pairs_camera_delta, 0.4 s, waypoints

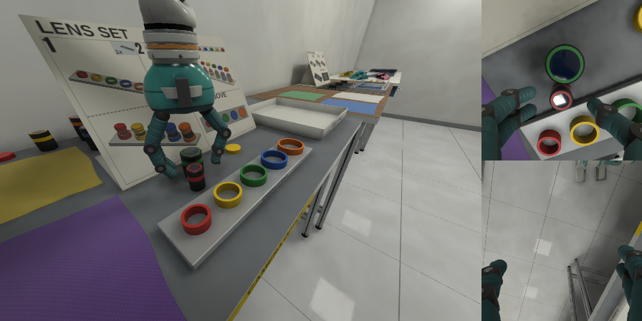R 382 -90 59, 0 84 54, -94 -18 29, 126, tips 0 -75 146, 12 74 147, -12 74 147. L -82 1 282, 0 84 54, 92 -21 33, 59, tips 0 39 145, 12 -38 147, -12 -38 147. Base. Head 20 32. Camera 210, 0 -85 -53

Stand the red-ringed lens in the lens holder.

R: position x=+0 y=+0 z=+0 | L: position x=+0 y=+14 z=+9 rotation rx=+0.1 ry=+0.1 rz=-0.1 grip=+1 thumb thumb_x=+0 thumb_y=+0 thumb_z=+0 index index_x=+0 index_y=+0 index_z=+0 middle middle_x=+0 middle_y=+0 middle_z=+0 | base forward=+0 left=+0 turn_left=+0.0 | head pan=-0.1 tilt=+0.0
